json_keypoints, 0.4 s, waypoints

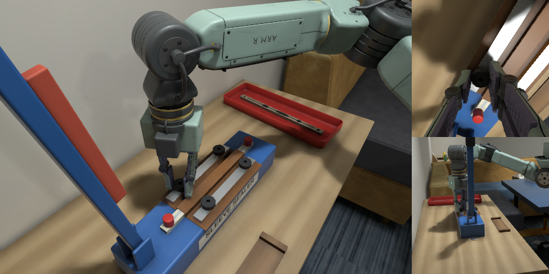R 673 237 93, 0 0 -100, -77 -64 -1, 24. Base. Camera 394 417 461, 58 -51 -63, -67 -74 -2
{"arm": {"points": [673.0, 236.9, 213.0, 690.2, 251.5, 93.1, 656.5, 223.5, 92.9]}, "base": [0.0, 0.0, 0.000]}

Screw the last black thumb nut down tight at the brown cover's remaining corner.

{"arm": {"points": [672.8, 236.6, 212.9, 702.7, 236.7, 93.1, 643.9, 238.0, 92.8]}, "base": [0.0, -0.3, 0.000]}
